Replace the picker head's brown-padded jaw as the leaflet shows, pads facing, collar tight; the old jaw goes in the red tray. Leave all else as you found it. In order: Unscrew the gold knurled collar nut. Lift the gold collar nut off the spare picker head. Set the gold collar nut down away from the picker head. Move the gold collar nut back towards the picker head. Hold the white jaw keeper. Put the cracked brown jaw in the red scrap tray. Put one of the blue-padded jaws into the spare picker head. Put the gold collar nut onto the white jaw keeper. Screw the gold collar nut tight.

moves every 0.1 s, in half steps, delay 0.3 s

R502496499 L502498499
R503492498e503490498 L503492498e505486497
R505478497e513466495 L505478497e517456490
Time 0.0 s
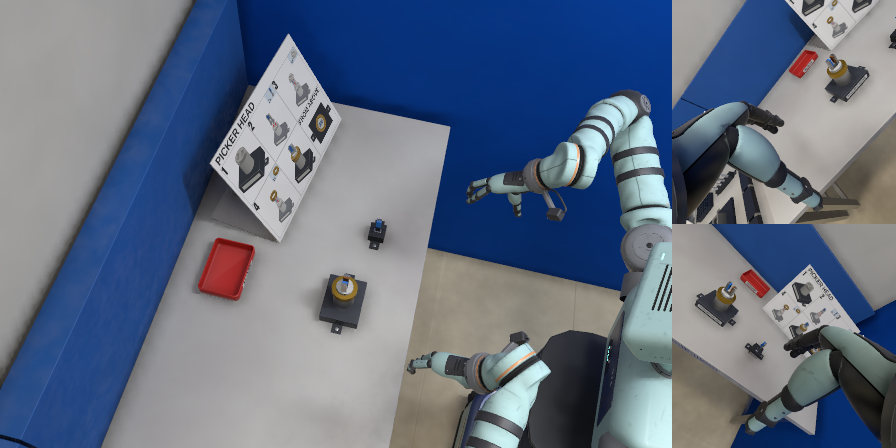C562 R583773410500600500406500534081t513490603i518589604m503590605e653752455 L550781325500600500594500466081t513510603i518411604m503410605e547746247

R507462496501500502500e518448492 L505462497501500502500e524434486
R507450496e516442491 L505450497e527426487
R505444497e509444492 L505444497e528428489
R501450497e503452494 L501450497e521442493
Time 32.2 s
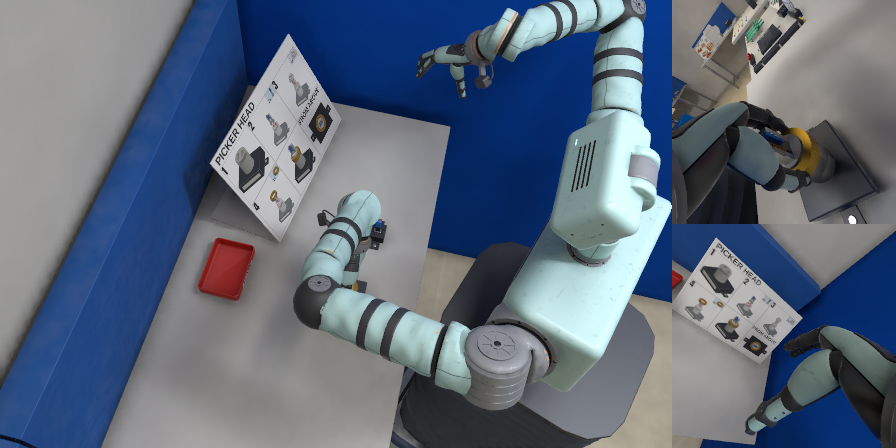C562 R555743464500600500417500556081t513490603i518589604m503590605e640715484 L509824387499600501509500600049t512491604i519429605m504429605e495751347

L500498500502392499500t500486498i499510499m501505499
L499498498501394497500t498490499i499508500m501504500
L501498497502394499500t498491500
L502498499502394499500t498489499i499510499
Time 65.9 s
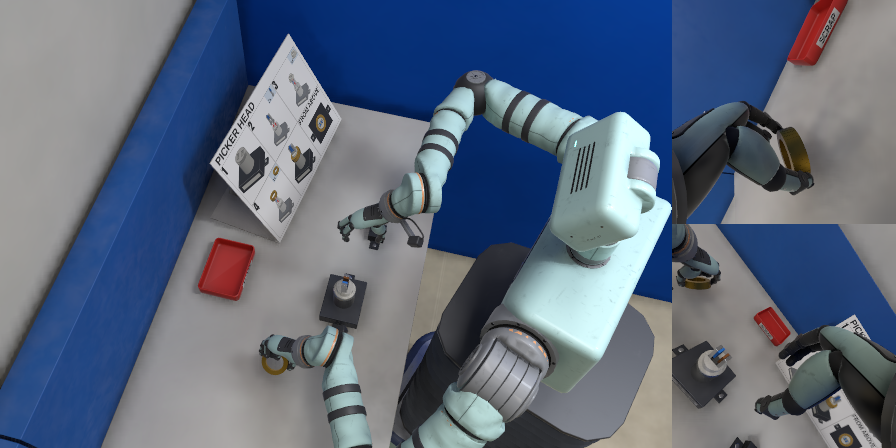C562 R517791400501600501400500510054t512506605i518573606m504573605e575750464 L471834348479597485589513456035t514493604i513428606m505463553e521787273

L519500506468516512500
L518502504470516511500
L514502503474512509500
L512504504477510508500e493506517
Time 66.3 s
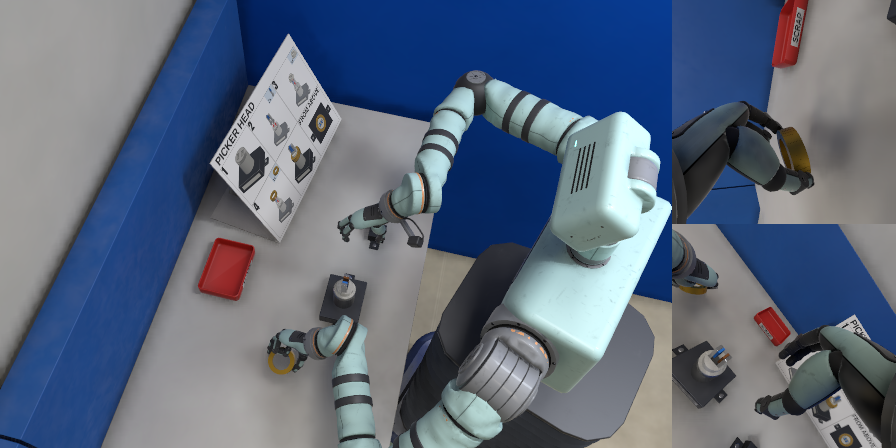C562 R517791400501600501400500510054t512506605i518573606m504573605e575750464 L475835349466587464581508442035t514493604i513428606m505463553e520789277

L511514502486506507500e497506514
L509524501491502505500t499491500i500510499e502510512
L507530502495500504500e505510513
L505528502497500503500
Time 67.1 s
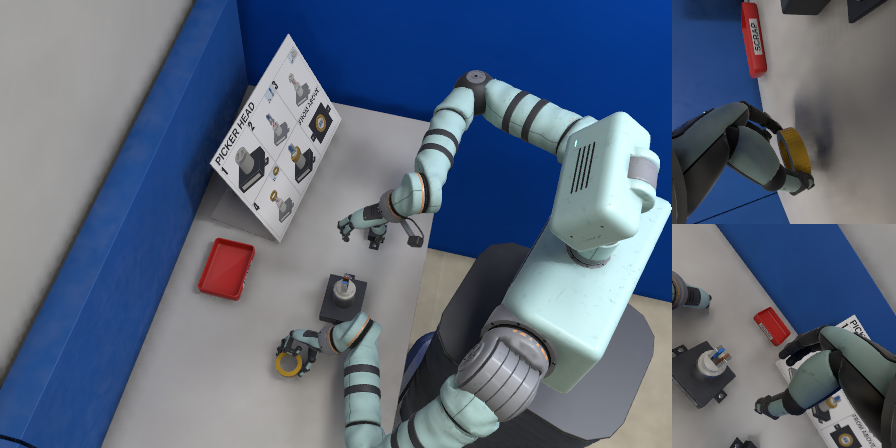C562 R517791400500600501400500510054t512506605i518573606m504573605e575750464 L479842349453572448574500433036t514494605i513429605m505463553e520793284

L503496501
hold
R497502492500498500500 L503498501499500503500
R487510477500494500500 L503502501497500503500
R480516463498492501500 L503506501497500503500
R476520456499490503500 L502506499497500503500
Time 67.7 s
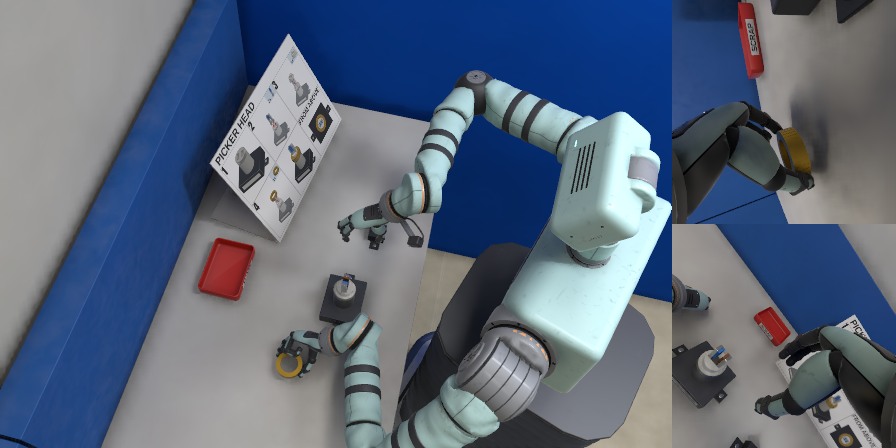C562 R517791400501600501400500510054t512506605i518573606m504573605e575750464 L479843349453571448574500433036t514494605i513429605m505463553e521794284

R476520456499490503500 L502506499497500503500
R480518463498490501500 L503506501497500503500
R487512475 L503504501
R496502489
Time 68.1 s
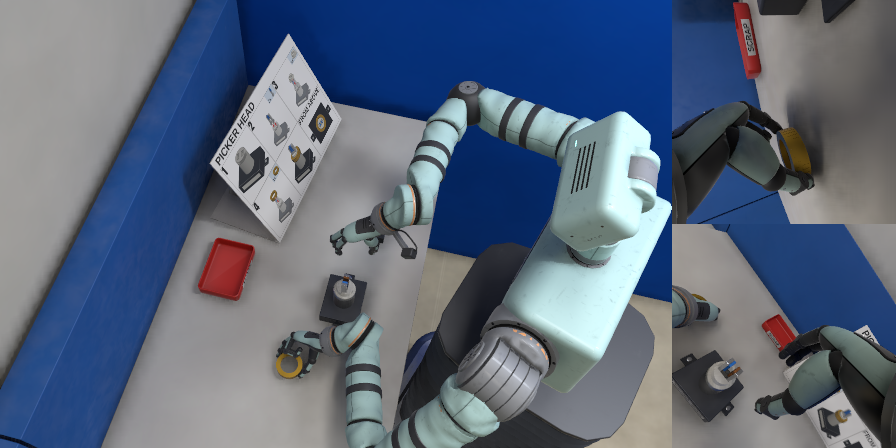C562 R512795393500600500400500504054t512506605i518573606m504573605e571753459 L479845349451569446574500433036t514494605i513429605m505463553e521795285

R503498497501498502500 L504496501
hold
hold
R503496501
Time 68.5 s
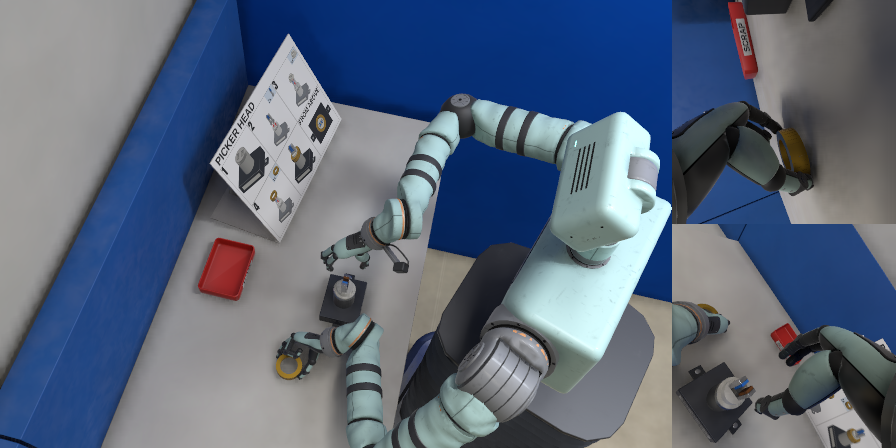C562 R509798387501600500400501500054t512506605i518573606m504573605e568756454 L479846349450567445574500433036t513494605i513429605m505463553e521795286

hold
R505494502
hold
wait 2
Rt500503500i500497500m500497500 Lt500494500i500505500
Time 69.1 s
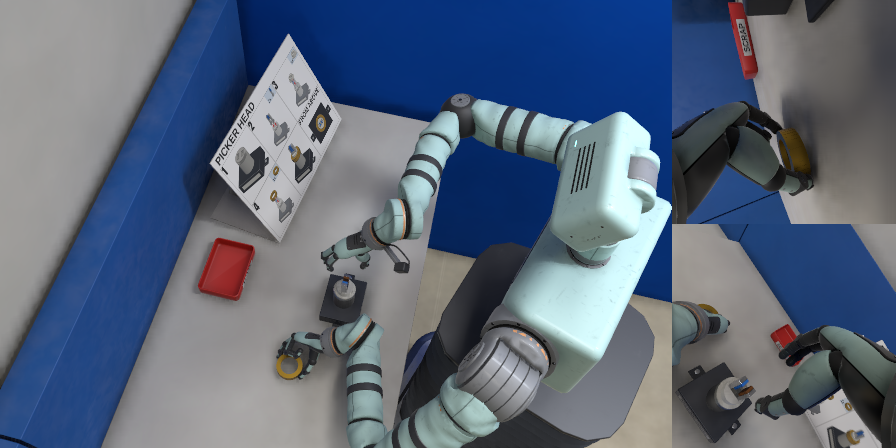C562 R509798387500600500400500499054t512506605i518573606m504573605e568756454 L479846349450567446574500433036t513494605i513429605m505463553e522795286

Rt501508500 Lt500499500i500501500
Rt500501500i500501500m500499500 Lt500501500i500499500
Rt500503500i500498500m500498500 Lt500502500i500499500
Rt500498500i500499500m500499500 Lt500502500i500498500
Lt500503500i500498500
Lt500507500i500491500m500501503
Lm500500505
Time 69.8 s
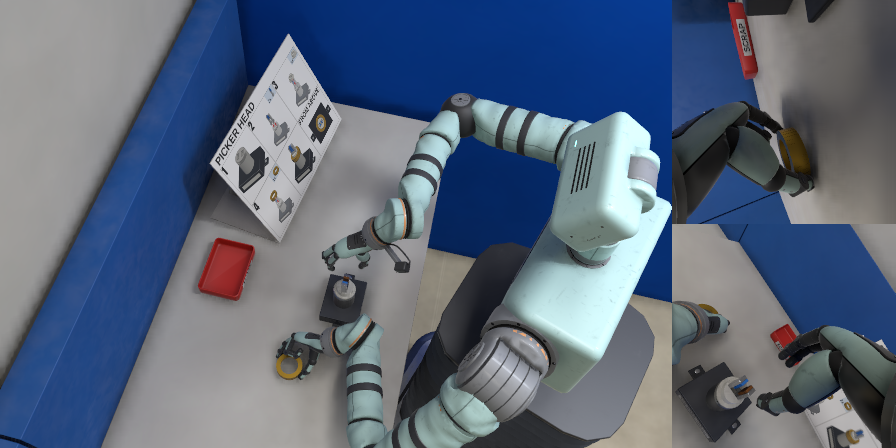C562 R509798388500600500400500499048t513510605i518571606m504570605e568756454 L479846349450567446574500433038t513496605i513427605m505463553e522795286

R503496501 Li500494500m500500505
Lm500500505
Lm500500504
Lm500501504
Lm500500502
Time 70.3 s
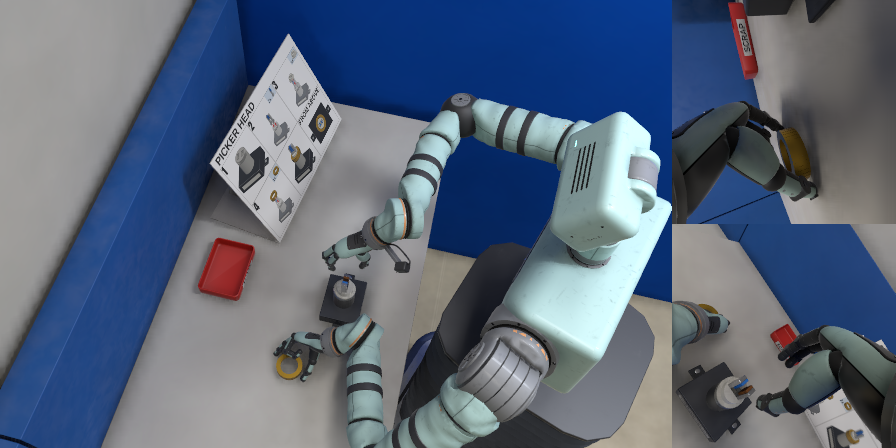C562 R509798388500600500400500499048t513509605i518570606m504569605e568756454 L479846349450567446574500433049t513503605i513419605m505463557e522795286

hold
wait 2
L503490501
L503474501
L502462499
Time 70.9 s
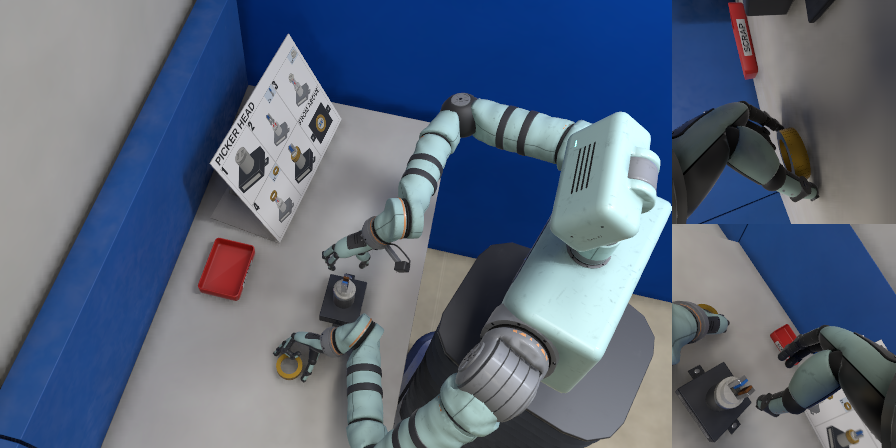C562 R509798388500600500400500499048t513509605i518570606m504569605e568756454 L479846349450567446574500433050t513503605i513418605m505463562e522795286

L502458499504498499500
L502456499510496492500e491488488
L499454498517494488500
L497452499524492483500
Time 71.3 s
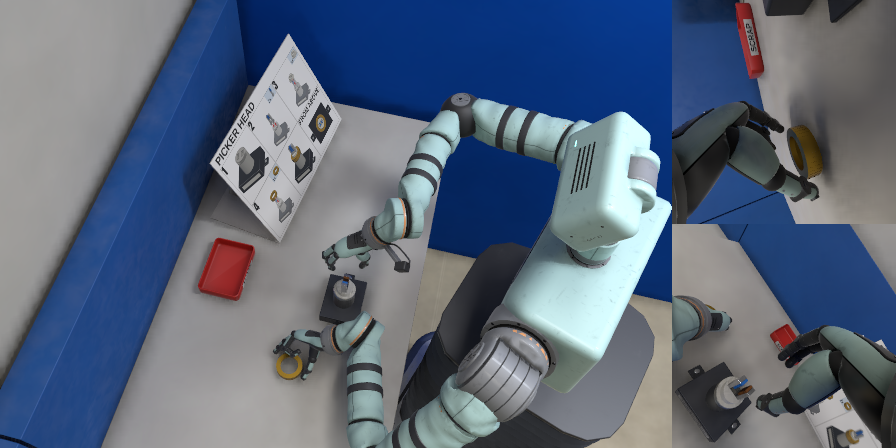C562 R509798388500600500400500499048t513509605i518570606m504569605e568756454 L479842349450568446574500433050t513503605i513418605m505463562e522795285

L499450498526492482500
L501450497526492482500
L499448498527492482500
R504506499 L499448496527492482500e492478477
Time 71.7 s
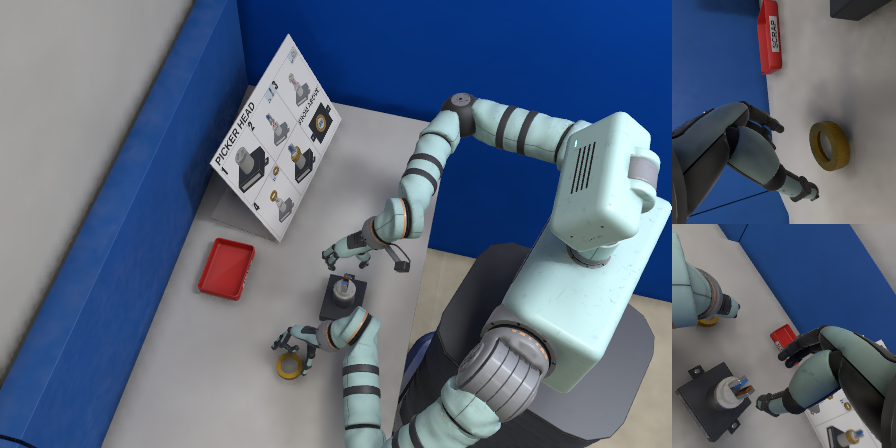C562 R509798388500600500400500499048t513509605i518570606m504569605e568756454 L479833349459578453577502436050t513503605i513418605m505463562e520792281

R502528499 L499450496525490480500e491478480
R500552500 L499450498525490480500
R499572498 L499450498527492482500
R501578497 L499452496527492482500
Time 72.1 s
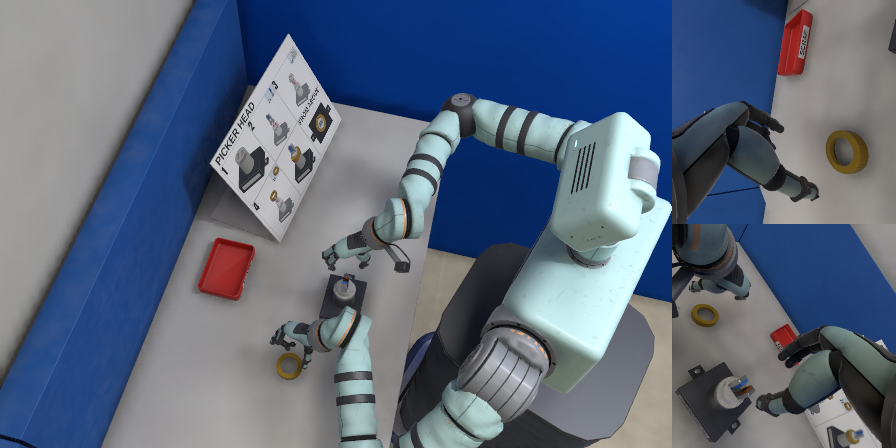C562 R509799387500600500400500499048t513509605i518570606m504569605e568756454 L479823349474591469581503441050t513503605i513418605m505463562e520788275

R503568497 L501452497526492482500
R502552499 L501456497522492484500
R503538501498500501500 L501466497517494488500
R503524501 L502478499512498491500
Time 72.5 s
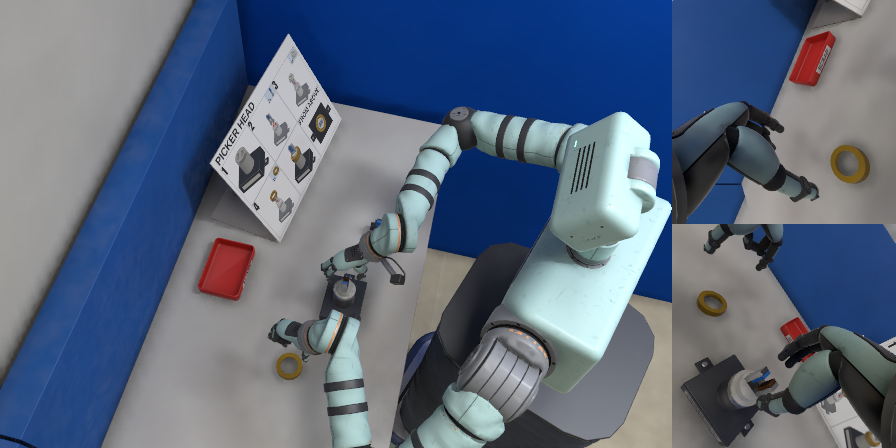C562 R508813387500600500400500499048t513509605i518570606m504569605e570765452 L479813349489599487585502447050t513503605i513418605m505463562e519783271

R503510501 L503488501
R504500499
hold
hold
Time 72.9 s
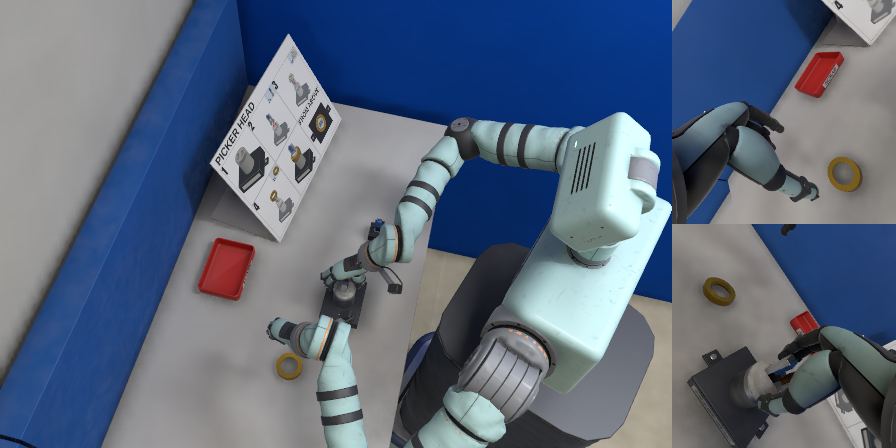C562 R508823387500600500400500499048t513509605i518570606m504569605e572770450 L479806349500600500587500451050t513503605i513418605m505463562e519780268

Rt500504500i500496500m500495500 Lt500496500i500504500
R501496502t500510500i500491500m500490500 Lt500490500i500510500
Rt500505500i500495500m500495500 Lt500488500i500512500
Rt500506499i500496499 Lt500489500i500511500
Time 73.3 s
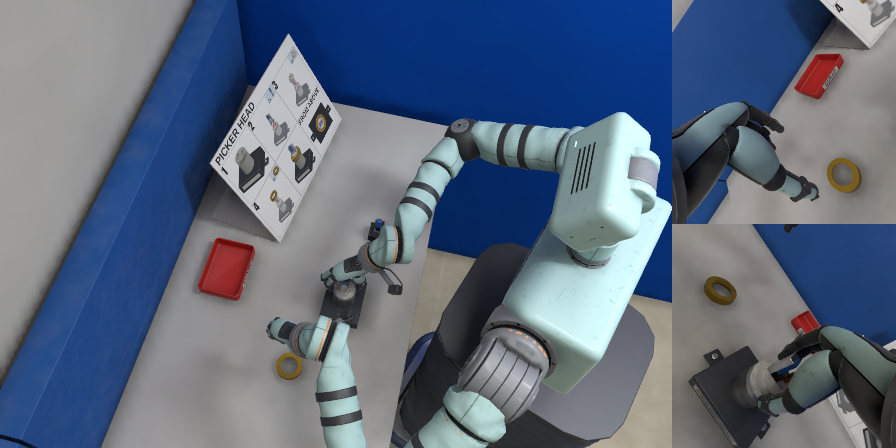C562 R509823387500600500400500499048t513509605i518570606m504569605e573771450 L479805349500600500587500450050t513503605i513418605m505463562e519780268

Rt501511498i500494499m500498499 Lt500490500i500511500
Rt501519495i500490497m500495498 Lt500491500i500512500
Rt501518496i500490498 Lt500492500i500505500
Rt501519496i499488498m500494499 Lt500492500i500506500
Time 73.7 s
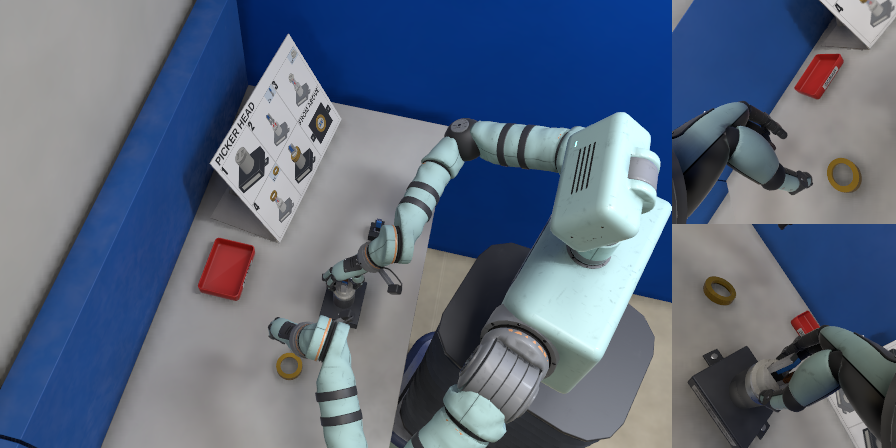C562 R508823387500600500400500499036t513515605i518563606m504563605e573771450 L479806349500600500587500450033t513492605i513430605m505463562e519780268

Rt501518496i499488498 Lt500498499i500506499
Lt500499500i500503500
R502486499 Lt500499500i500502500
R503474501 Lt501491498i501508498m500500499
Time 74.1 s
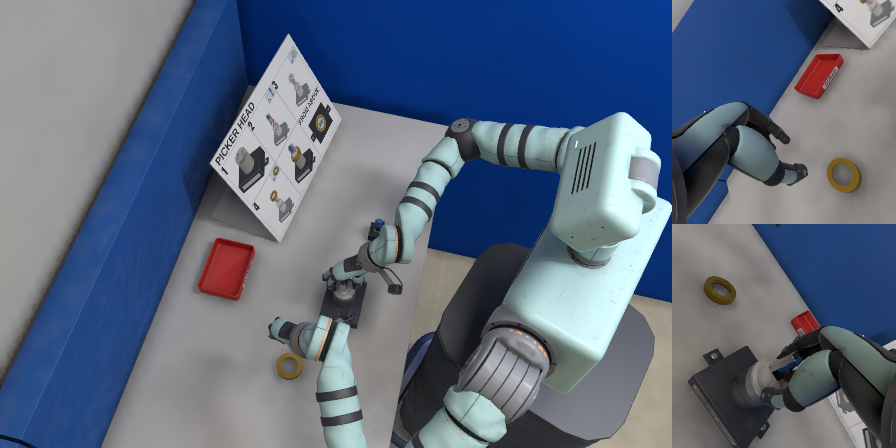C562 R509823387500600500400500499031t513518604i518562605m503561604e573771450 L479805349500600500587500450019t513483605i513439606m505463562e519780268

R503462501 Lt500498500i499500500m500500501
R503452501e488472507 Lt500499500i500499500m500500501
R502442499 Lm500500501
R503436503502502499500 Li500498500
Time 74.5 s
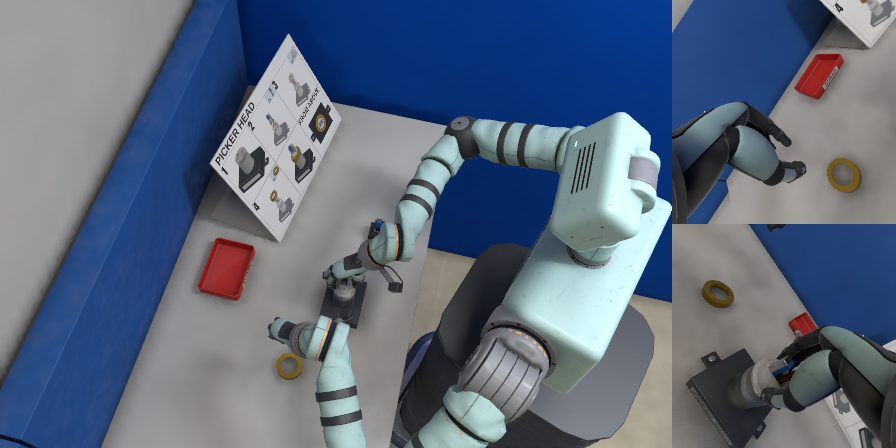C562 R508820387500600500400500499031t513517604i518562605m503560605e572770450 L479806349500600500587500450010t513478604i513446605m505463562e519780268

R511442519502504499500
R522454537500506500500
R533470562500508500500
R541482585500512500500
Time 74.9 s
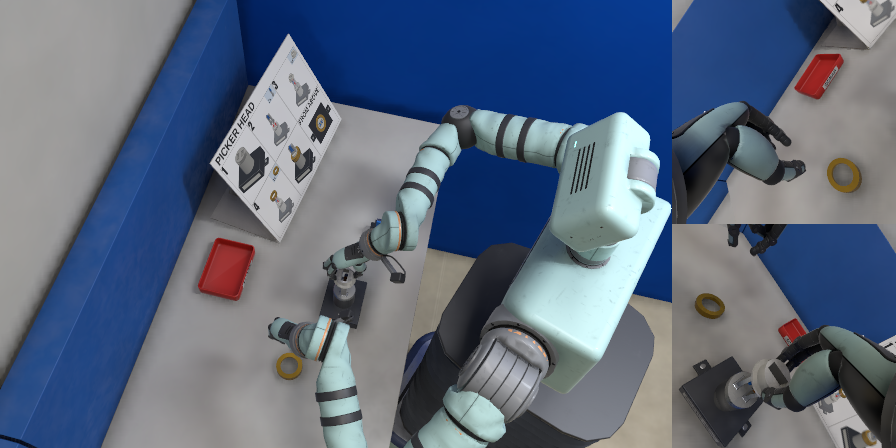C562 R509807388500600500400500500031t513518604i518562605m503560605e570763452 L479806349500600500587500450013t513479604i513443605m505463563e519780268

R546488592500512500500
R546488592500512500500
R546490592499514498500
R544490593499514498500 L504496501500498500500
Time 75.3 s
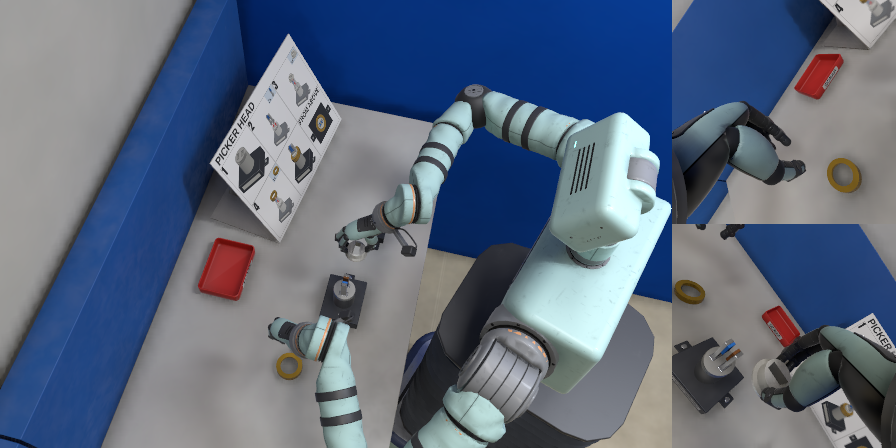C562 R514802400500600500400500506031t513518604i518562605m503560605e577759463 L479806349500600500587500450013t513479604i513443605m505463563e519780268

R544490593502514499500 L514496516500496500500
R546488592502514499500 L527496535500494500500
R547488594500514500500e584466538 L541496555500490500500
R547490594499512498500 L552496568500486500500
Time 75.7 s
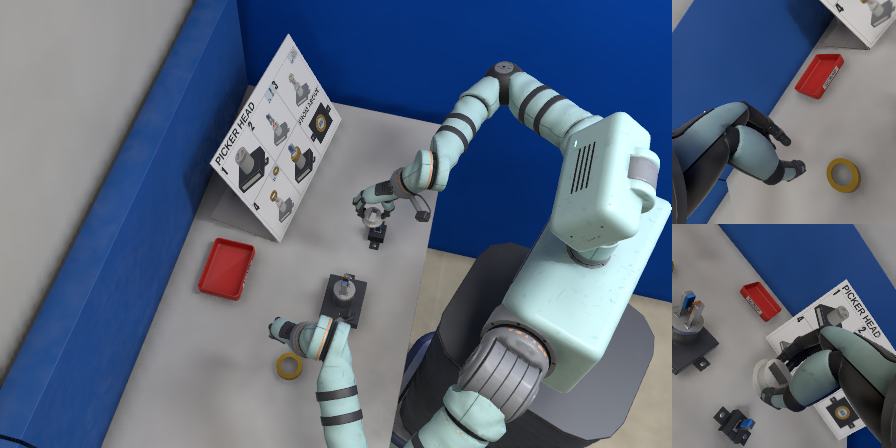C562 R524800420499600499401500515031t513518604i518562605m503560605e593756476 L479805349500600500587500451013t513479604i513443605m505463563e519780268

R544488593499512498500 L557494575500484500500
R543488591500514500500 L558494577500484500500
R543488591502514499500 L559494576500486500500
R545488590502512499500 L559494575500486500500
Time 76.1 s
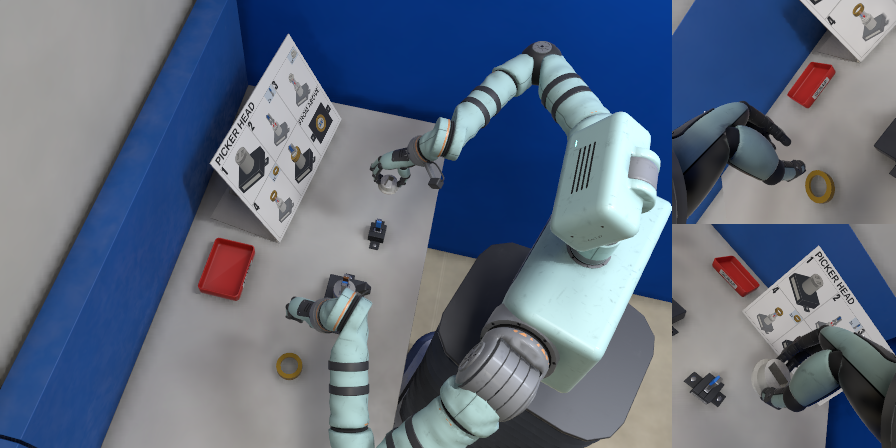C562 R535798443500600500403500526031t513518604i518562605m503560605e612749485 L488805362500600500591500459013t513479604i513443605m505463563e515786280

R544488586500512500500 L556496573500486500500
R540488581500512500500 L555500570500486500500e578554616
R532490565502510499500 L542516553498488501500
R524492544502508499500 L529534532
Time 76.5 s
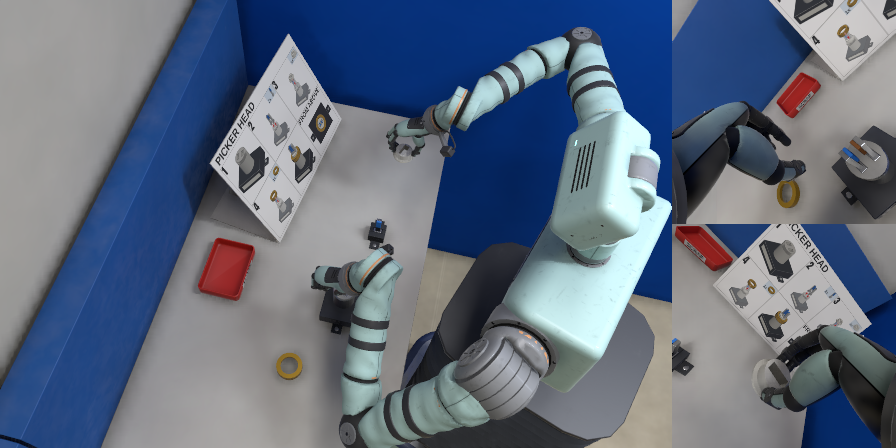C562 R544796463500600500406500535031t513518604i518562605m503560605e630741488 L501805379500600500595500470013t513479604i513443605m505463563e516796304

R510492522 L514544514501498502500
L500544500
L496538495e467480474
R501498496 L501528496e477486483
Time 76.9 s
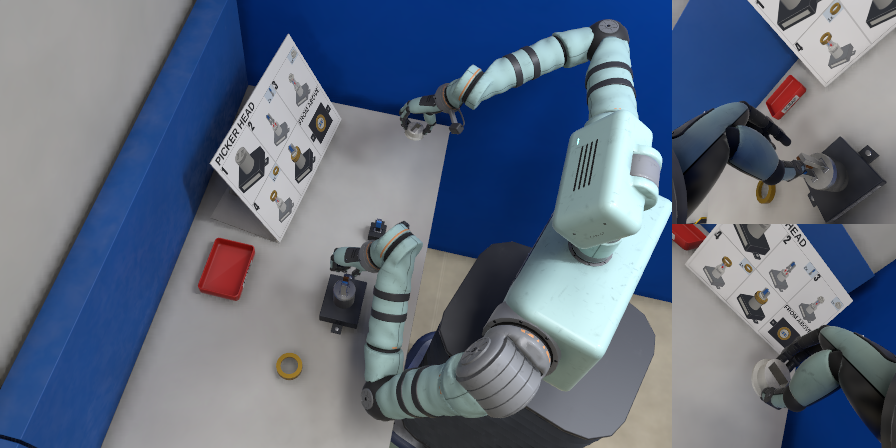C562 R551795476500600500409500542031t513518604i518562605m503560605e641735487 L509810390500600499597500476013t513479604i513443605m505463563e527803320

L503512497e488492490
hold
hold
hold
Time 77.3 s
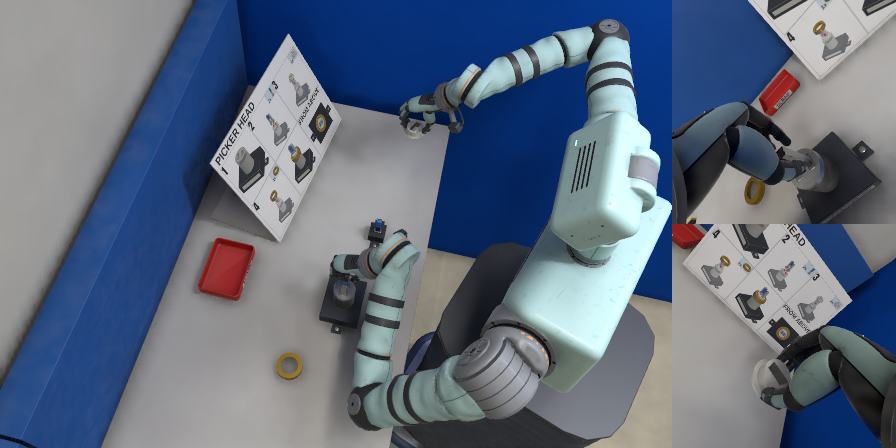C562 R550795476500600500409500542031t513518604i518562605m503560605e642735486 L509818390499600500597501477013t513479604i513443605m505463563e520800316

L499498496
hold
R501496496
R500496494
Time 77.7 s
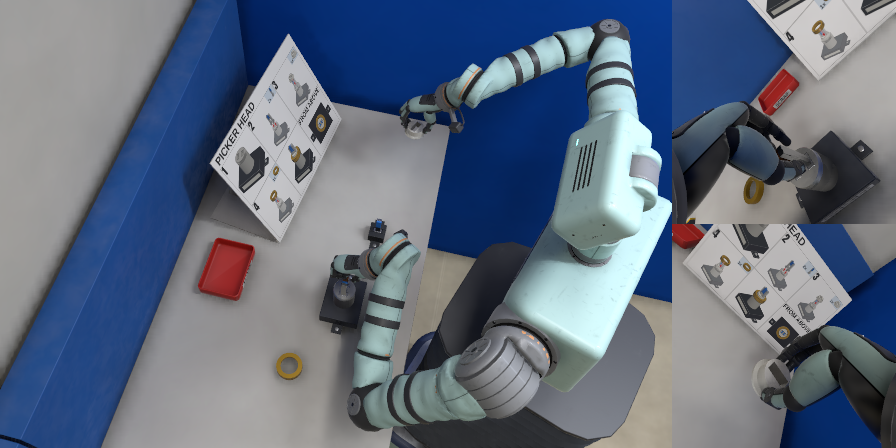C562 R550795476500600500409500542031t513518604i518562605m503560605e642735486 L509818390500600500597500476013t513479604i513443605m505463563e520800315

hold
R499498496
hold
hold
